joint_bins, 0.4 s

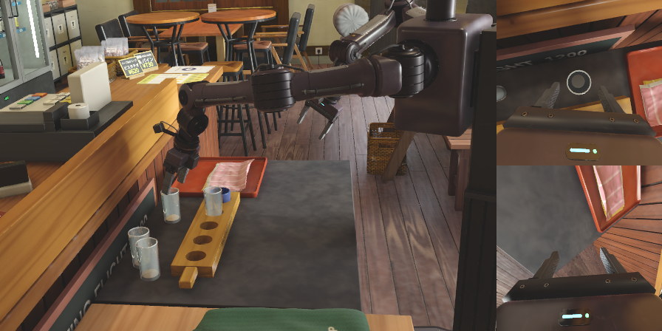R joints 107 42 -118 122 -61 -26 73, 497 -145 155, 50 1 -87, 87 3 50, 80. L joints 88 47 -100 66 -59 -7 117, 666 371 116, 37 6 -93, 16 -99 0, 76. Torso joints 748. Base. Camera -366 1539 744, 52 -78 -35, -84 -54 -5

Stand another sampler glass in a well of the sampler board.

128 128 128 128 128 128 128 186 122 122 127 117 134 130 124 175 128 128 128 128
